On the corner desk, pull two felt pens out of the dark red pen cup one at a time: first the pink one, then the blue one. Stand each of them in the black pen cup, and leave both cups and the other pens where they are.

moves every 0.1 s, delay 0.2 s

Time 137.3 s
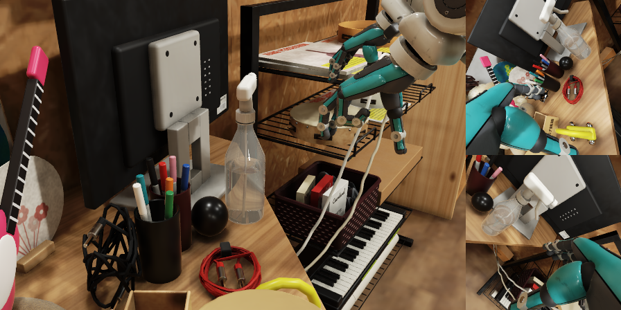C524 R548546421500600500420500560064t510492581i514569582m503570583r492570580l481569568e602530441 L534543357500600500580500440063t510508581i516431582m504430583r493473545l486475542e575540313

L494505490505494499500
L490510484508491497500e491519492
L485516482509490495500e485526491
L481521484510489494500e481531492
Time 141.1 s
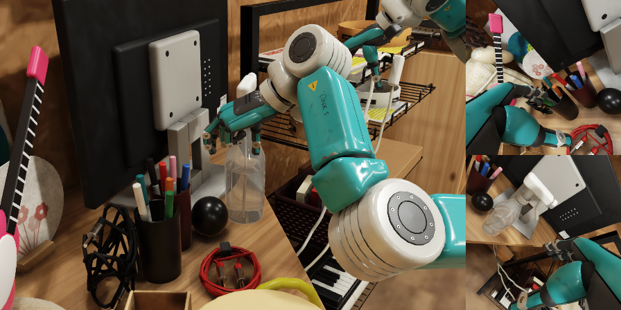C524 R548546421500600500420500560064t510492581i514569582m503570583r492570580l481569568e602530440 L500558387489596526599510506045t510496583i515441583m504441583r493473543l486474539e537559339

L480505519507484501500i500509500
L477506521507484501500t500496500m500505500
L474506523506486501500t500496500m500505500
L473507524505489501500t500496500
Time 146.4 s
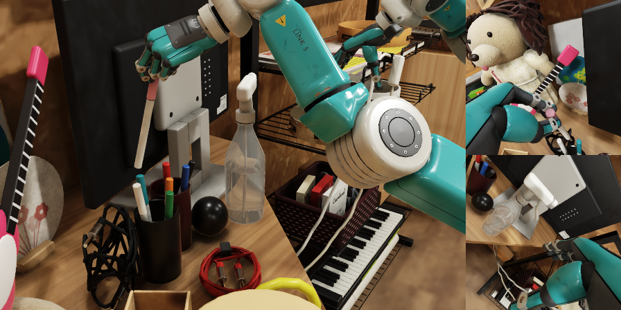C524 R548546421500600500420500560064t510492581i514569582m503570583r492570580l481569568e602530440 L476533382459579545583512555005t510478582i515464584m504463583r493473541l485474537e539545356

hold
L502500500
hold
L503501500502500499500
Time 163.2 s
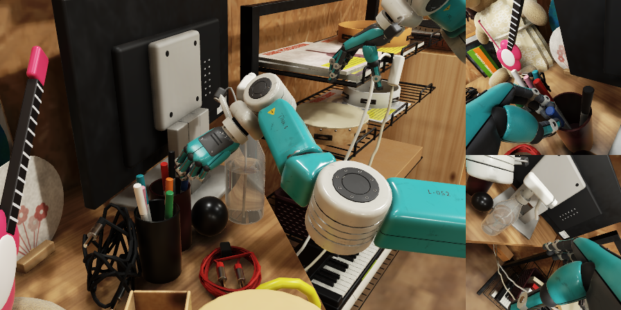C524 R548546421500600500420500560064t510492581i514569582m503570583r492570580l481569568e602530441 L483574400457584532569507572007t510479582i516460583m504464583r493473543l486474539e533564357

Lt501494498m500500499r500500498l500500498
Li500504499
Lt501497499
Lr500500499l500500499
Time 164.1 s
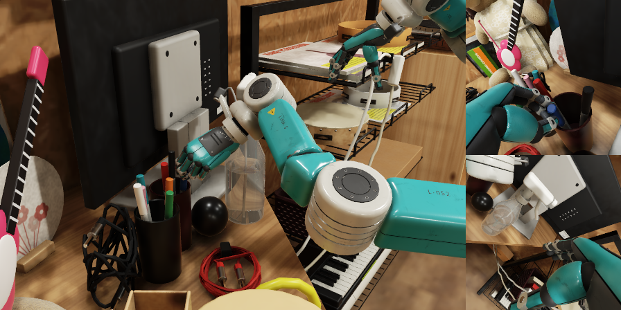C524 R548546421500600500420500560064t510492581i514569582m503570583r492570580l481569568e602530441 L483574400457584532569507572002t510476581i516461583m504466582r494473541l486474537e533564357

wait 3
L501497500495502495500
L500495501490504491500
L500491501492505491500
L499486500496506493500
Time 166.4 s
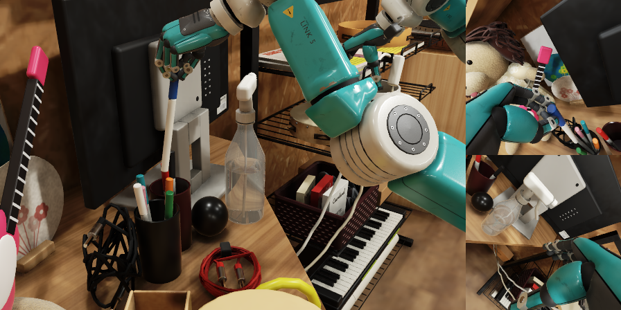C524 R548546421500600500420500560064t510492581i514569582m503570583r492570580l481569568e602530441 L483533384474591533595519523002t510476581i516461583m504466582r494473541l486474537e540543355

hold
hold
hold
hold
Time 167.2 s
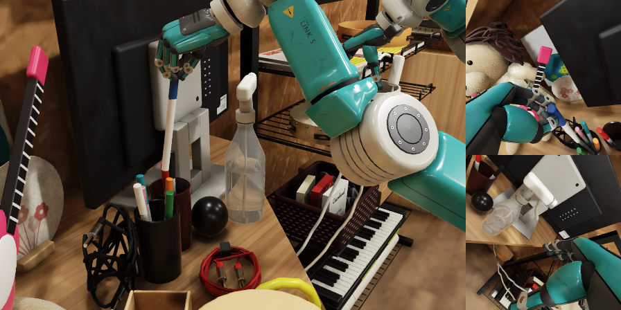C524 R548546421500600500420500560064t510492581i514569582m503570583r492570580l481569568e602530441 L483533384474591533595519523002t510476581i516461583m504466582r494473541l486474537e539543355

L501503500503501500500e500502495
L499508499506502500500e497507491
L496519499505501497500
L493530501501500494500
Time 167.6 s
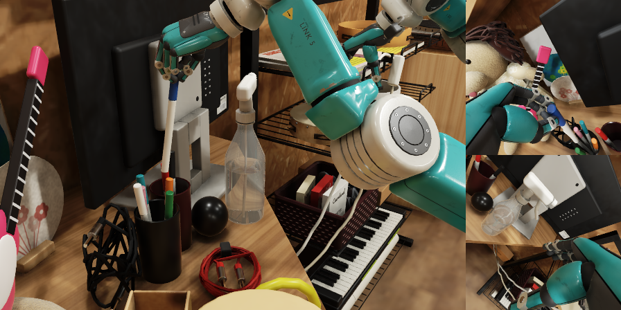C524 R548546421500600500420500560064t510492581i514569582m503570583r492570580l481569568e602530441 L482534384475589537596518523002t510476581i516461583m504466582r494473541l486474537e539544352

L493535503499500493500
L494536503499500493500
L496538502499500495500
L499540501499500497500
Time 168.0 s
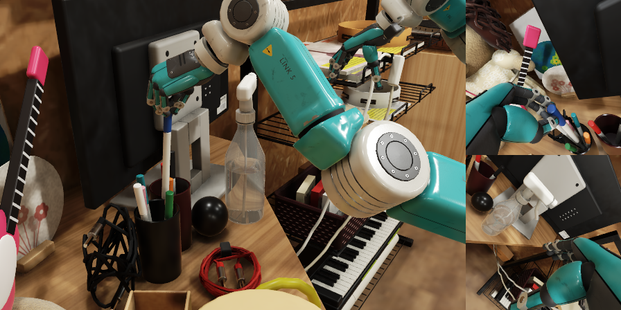C524 R548546421500600500420500560064t510492581i514569582m503570583r492570580l481569568e602530441 L479546385482591537597510523002t510476581i516461583m504466582r494473541l486474537e537549351

L502539500
L503535500
L503528501
L503521501
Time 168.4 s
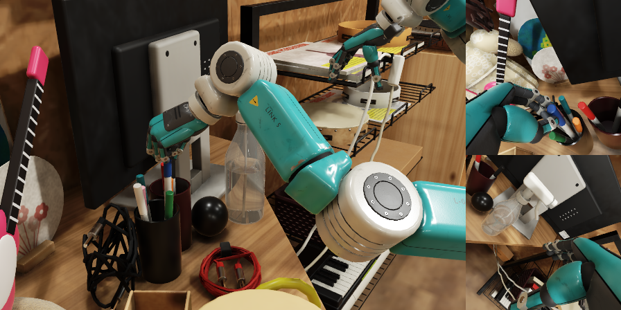C524 R548546421500600500420500560064t510492581i514569582m503570583r492570580l481569568e602530441 L478563385485592536597506523002t510476581i516461583m504466582r494473541l486474537e535559346

L502515500
L502512499
L501511499
L501510500
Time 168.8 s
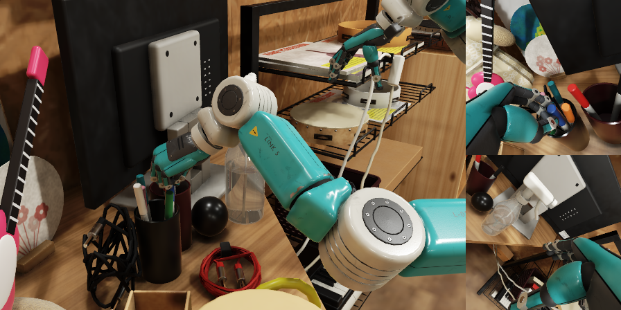C524 R548546421500600500420500560064t510492581i514569582m503570583r492570580l481569568e602530441 L479572386485592536597507523002t510476581i516461583m504466582r494473541l486474537e535565341

L502506500
hold
hold
hold
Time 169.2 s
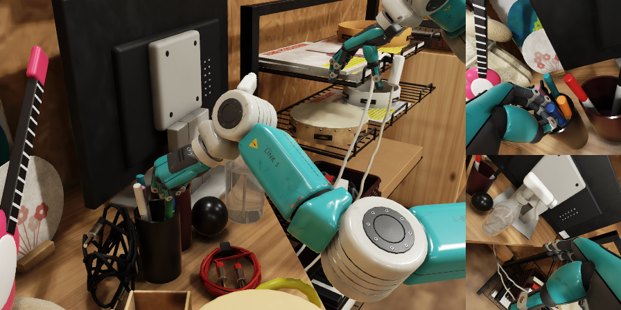C524 R548546421500600500420500560064t510492581i514569582m503570583r492570580l481569568e602530441 L479575385485592536597507523002t510475581i516461583m504466582r494473541l486474537e535566340

Lt501499500i499502499
Lt499500500i500501500
Lt500502500i500498500m500498500
Lt500504500i500496500m500495500
Lt500508500i500493499m500490500r500500501l500500501
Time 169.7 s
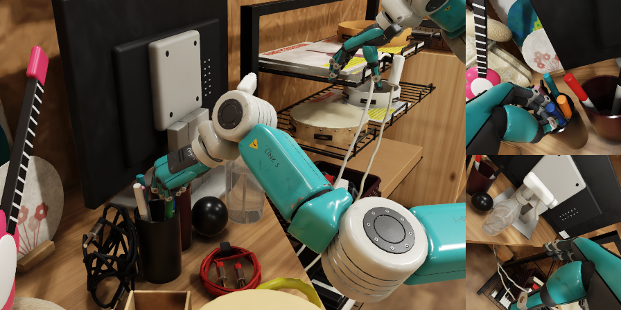C524 R548546421500600500420500560064t510492581i514569582m503570583r492570580l481569568e602530441 L479575385485592536597506523003t509476582i516460583m504466582r494473541l486474537e535566340

Lt500506501i500495500m500491501
Lm500493501r500500501l500500501
Lr500500501l500500501
L501495500r500500501l500500501
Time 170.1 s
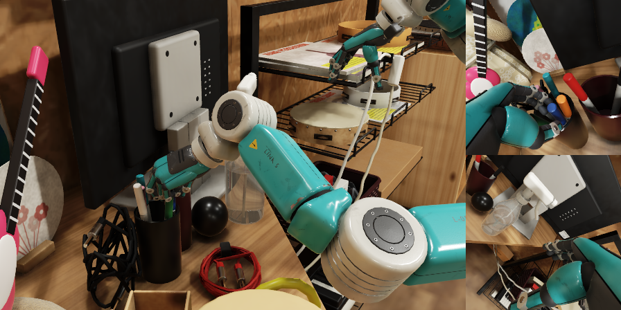C524 R548546421500600500420500560064t510492581i514569582m503570583r492570580l481569568e602530441 L479575385485592536597506523018t510483582i516454583m504456582r494473542l486474538e535566340

L502489501r500500501e498493506
L503482501i499500500r500500501e498490508
L503475501e499487511
L509472499501499500500t500504500i500496500m500496500
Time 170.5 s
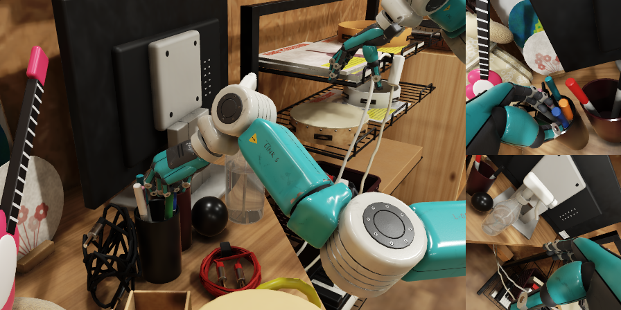C524 R548545421500600500420500560064t510492581i514569582m503570583r492570580l481569568e602530441 L479572386486592536597506523019t510484582i516454583m504454582r494473543l486474539e535565341

L521473496
L533477492502499500500t500510500i500491500m500491500l500500501
L542483489503498499500
L545488488503498499500t500509500i500492500m500491500
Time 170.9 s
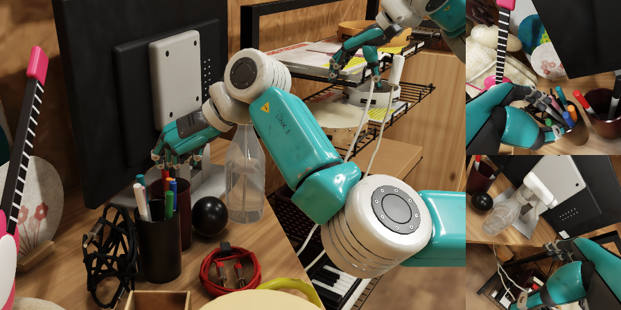C524 R548546421500600500420500560064t510492581i514569582m503570583r492570580l481569568e602530441 L484562385485592537597506523026t510487582i516450583m504451583r494473543l486474539e536560342

L543490488503498499500t500507500i500493500m500493500
L536492490t500507500i500493500m500493500
L527494493502499500500
L516496497
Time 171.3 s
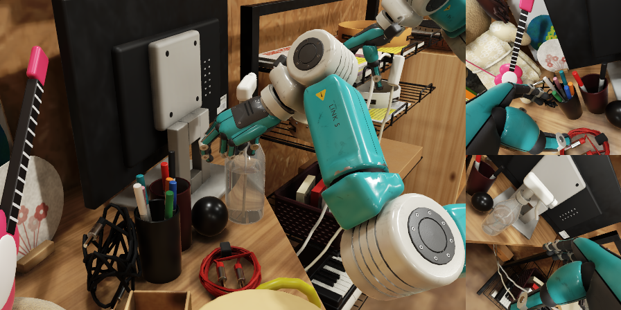C524 R548546421500600500420500560064t510492581i514569582m503570583r492570580l481569568e602530441 L501557380485590541596504527047t509497583i516440583m504440583r494473543l486474540e539560333

L507498499
L503499500
hold
hold
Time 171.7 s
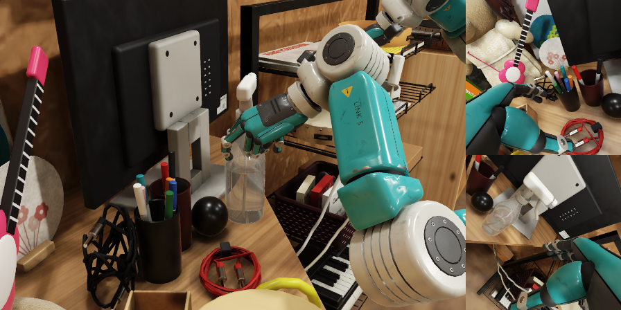C524 R548546421500600500420500560064t510492581i514569582m503570583r492570580l481569568e602530441 L507555378485590542596504527054t509501583i516437583m504437583r494473543l486474540e541560330

hold
hold
L501499500
hold
L501499501
hold
L501499500
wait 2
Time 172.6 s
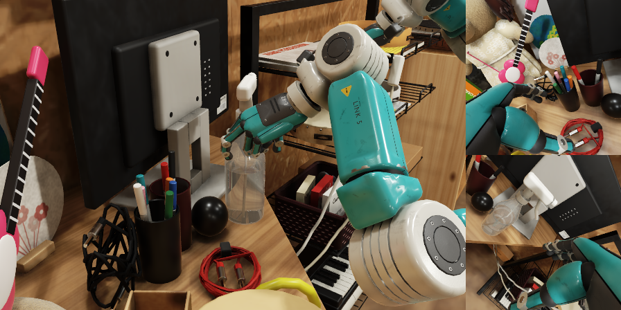C524 R548546421500600500420500560064t510492581i514569582m503570583r492570580l481569568e602530441 L506555378485590542596504527054t509501583i516437583m504437583r494473543l486474540e540560331

hold
hold
hold
hold
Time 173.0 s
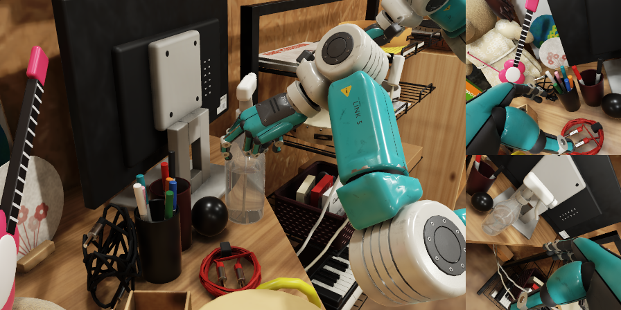C524 R548546421500600500420500560064t510492581i514569582m503570583r492570580l481569568e602530441 L506555378485590542596504527054t509501583i516437583m504437583r494473543l486474540e540560331

hold
hold
hold
hold
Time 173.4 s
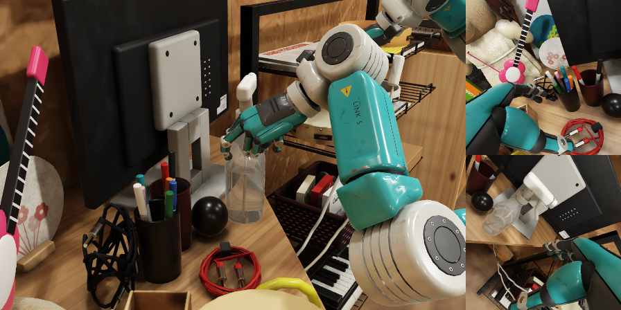C524 R548546421500600500420500560064t510492581i514569582m503570583r492570580l481569568e602530441 L506555378485590542596504527054t509501583i516437583m504437583r494473543l486474540e540560331

done
